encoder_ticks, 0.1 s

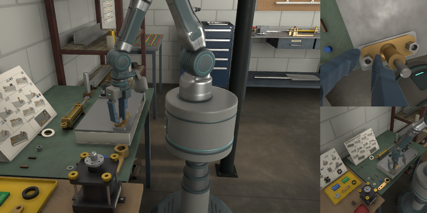R joints -35 19 135 -4 26 -111, 339 207 934, 2 -2 -100, -51 -86 1, 30. Torso joints 207. Base. Camera 69 1198 1441, 10 -91 -41, -99 -11 0
1650,2266,3584,2005,2342,789,30,207,0,0,2048

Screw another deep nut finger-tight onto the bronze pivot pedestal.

1661,2272,3579,2039,2343,651,30,207,0,0,2048
